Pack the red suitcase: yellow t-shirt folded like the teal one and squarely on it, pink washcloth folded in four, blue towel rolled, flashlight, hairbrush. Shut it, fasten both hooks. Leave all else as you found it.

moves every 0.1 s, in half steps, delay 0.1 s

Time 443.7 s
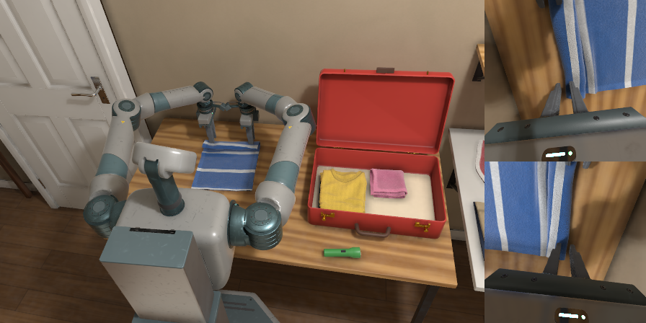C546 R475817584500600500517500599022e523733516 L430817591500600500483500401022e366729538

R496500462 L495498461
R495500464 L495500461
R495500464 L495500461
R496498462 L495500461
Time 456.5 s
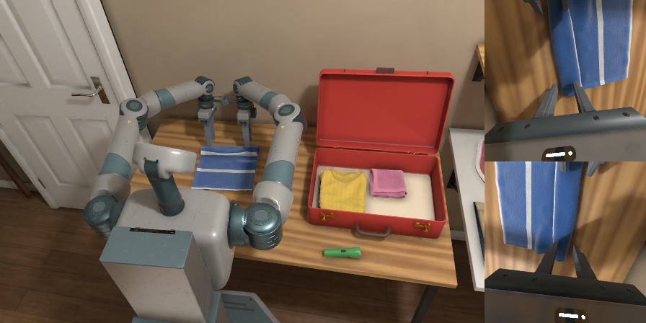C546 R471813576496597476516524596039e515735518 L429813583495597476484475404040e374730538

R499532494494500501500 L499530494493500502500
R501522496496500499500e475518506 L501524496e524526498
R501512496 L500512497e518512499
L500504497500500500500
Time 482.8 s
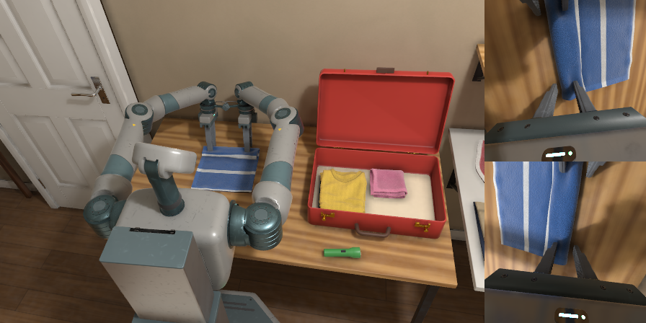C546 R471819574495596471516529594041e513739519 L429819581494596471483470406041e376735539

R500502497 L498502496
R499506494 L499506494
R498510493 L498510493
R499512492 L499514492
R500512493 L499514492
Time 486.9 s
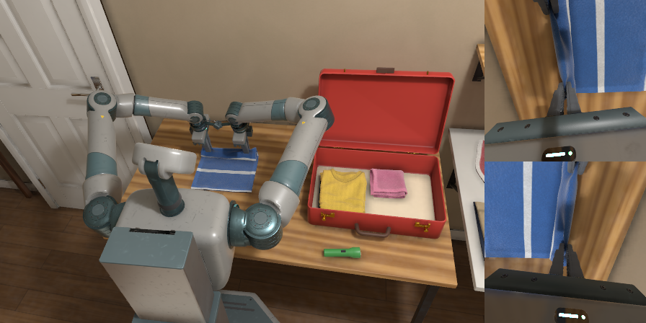C546 R469813565505597525517474595007e537721508 L428812571504597524483525405007e349715534

R496502469538500493500 L496502469540500493500e490496497
R496504469538500493500 L496504469540500493500
R496508469540500493500 L497506468540500493500
R496510469540500493500 L497508468540500493500
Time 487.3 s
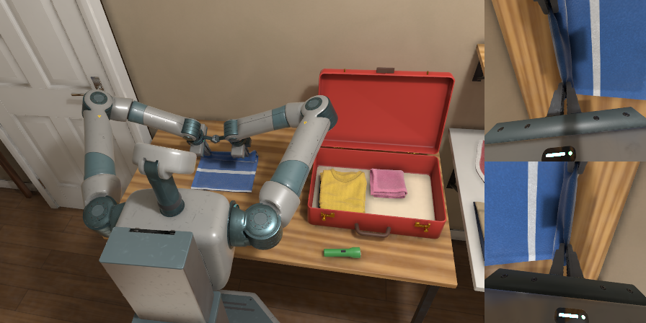C546 R469813560508589546515454587007e539721507 L427813566507589545485546413007e347713533

R496514469540500493500e480536517 L496512469542500494500
R496514469540500493500 L496514469542500494500
R496520469540500493500 L496520469543500493500
R496522469540500493500 L497520470540500493500
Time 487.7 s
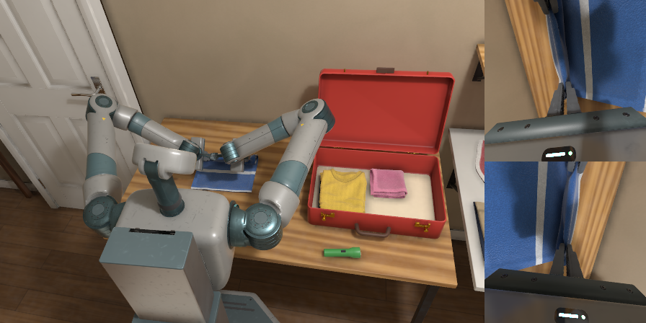C546 R468815555511575565513434574006e536726509 L426815561510576564487565425007e348720535

R495516476529500495500 L499516479529500495500
L500506487
hold
L500498497503500500500
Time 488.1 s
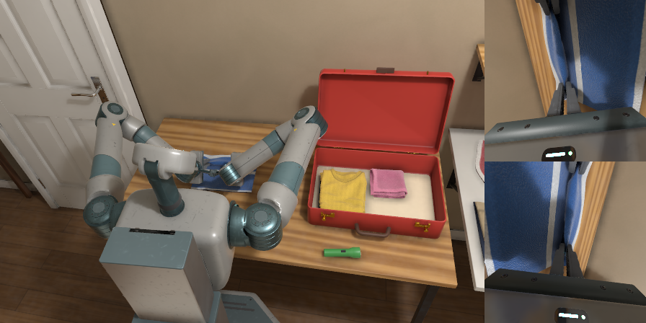C546 R467818552513562578511421561007e531735513 L426818557513563577489578438007e353730537

hold
hold
hold
R500500493 L498500493
R500500487 L497500488e504500501
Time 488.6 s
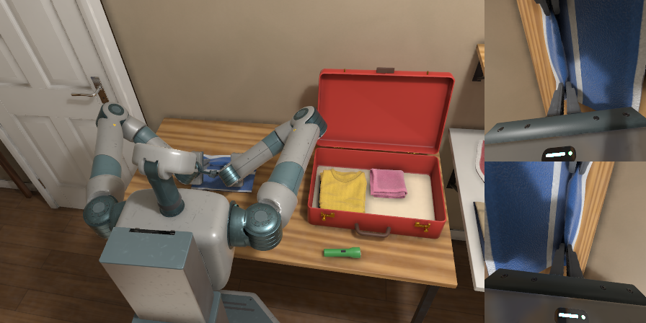C546 R467818551514561578511421561007e531735513 L426818557513562577489579439007e353731537

R498500483 L498500483
R496500485500500500505 L498500483500500500505
R498498489 L498498489
R499496492497500500504 L499496492499500502503
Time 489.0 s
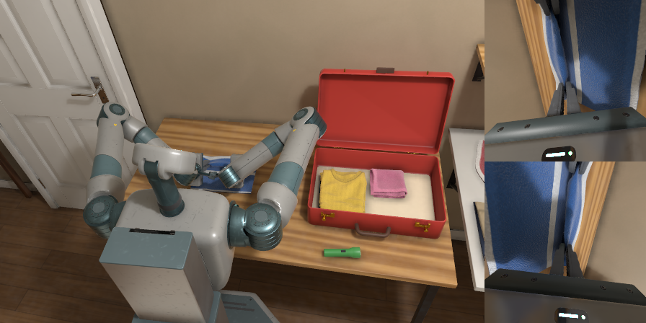C546 R467818549514562578511421561012e530736513 L426818555513562577489578439013e354731537

R500492493496500502500 L499492494496500502500
R500490493492500501504 L500488493492500501504
R500480490483500502500 L499480492483500502500
R498472486475500503505e521444486 L498472486475500503504
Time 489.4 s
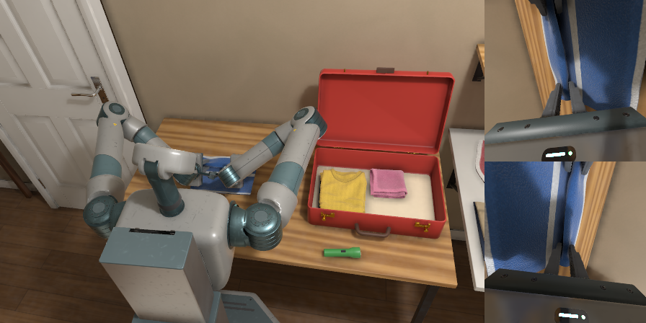C546 R467818548513563576511422562020e531735513 L425817554513564576489577437020e354730537

R498464486465500506500 L496466485465500506500
R496464485457500507500 L498464483458500509503
R497468490456500509500 L500468490457500507500
R499476494457500507505 L501474496457500507503e476436479
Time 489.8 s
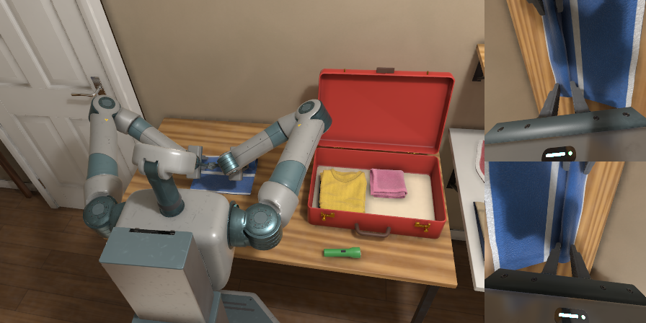C546 R467813546512576564513435575025e535725510 L425813552510576564486565425027e349719535

R500482500460500507500 L502480501458500506500e483450482
R501486506461500508503 L501484506461500505500e488460486
R500486510461500508500 L503486510461498505500
R502488514461500508503 L502488514461500505505
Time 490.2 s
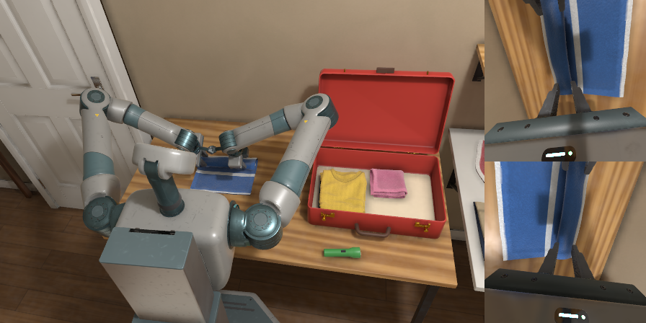C546 R467810546508589544515455588033e539718506 L425809552507590544484544412030e346710532

R503488520462500507500 L504490518461500505500
R502490524462500507500 L503492522462500507503
R503494530464500508500 L504494528464500505500
R503494530465500506500 L505494529465500506500
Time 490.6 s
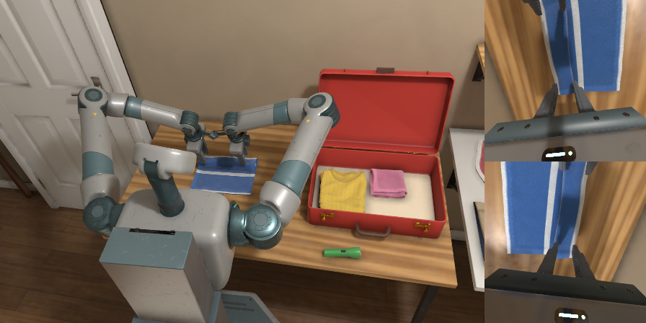C546 R467808550504597523517477596036e540717505 L425808556503597523483523404038e346708531

R503498522476500505500 L504496521475500503500
R502496511488500503503 L503498510
hold
hold
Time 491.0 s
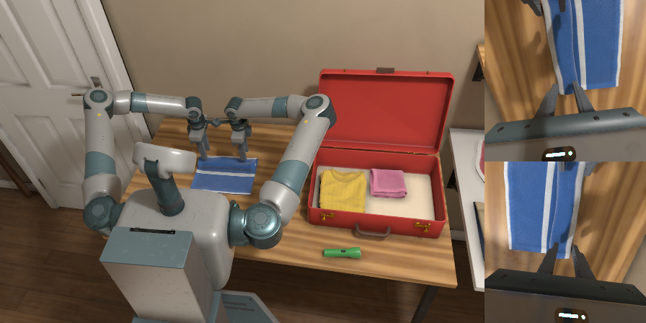C546 R468808554501600507517493598039e538719507 L426807560501600506483506402038e348711533

R500498497
hold
hold
hold
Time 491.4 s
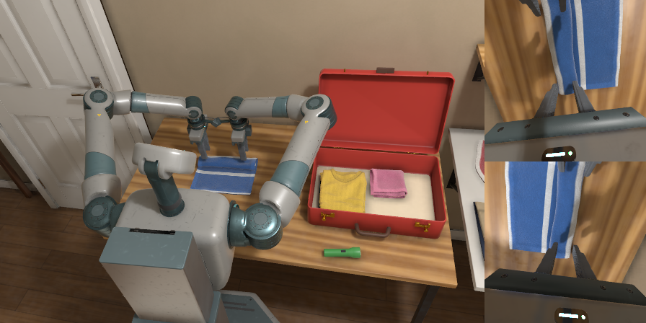C546 R468807554501600507517493598039e538719507 L426807560501600507483507402038e348712533

hold
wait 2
R501502508484500501500 L500502510485500504500
R502506517469500504500e466524522 L501506521471500505500
R503512522461500505500 L503514525460500507500
